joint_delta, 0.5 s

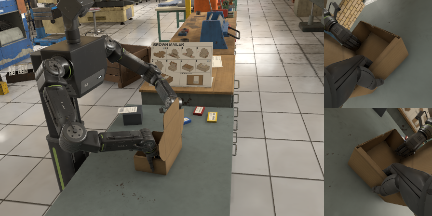R joints 44 35 -72 85 74 -58 -58, 463 -108 28, 9 -18 -98, -11 98 -19, 6, tips 12 30 105, 17 49 106, 3 49 105, -10 47 103, -23 49 92. L joints 40 38 -68 89 70 -58 -53, 455 125 29, 8 19 -98, 3 98 19, 7, tips 12 -31 104, 18 -51 106, 3 -50 106, -11 -48 103, -24 -50 92. Torso joints 830. Base. Camera 1020 -1177 900, -38 82 -43, 92 39 -6

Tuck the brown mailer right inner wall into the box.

R404579515640260697573494t502519493i500491497m500496498r500495499l500496500 L396569518634240687585493t502484494i499507498m501506498r500502499l500505500 B500500500
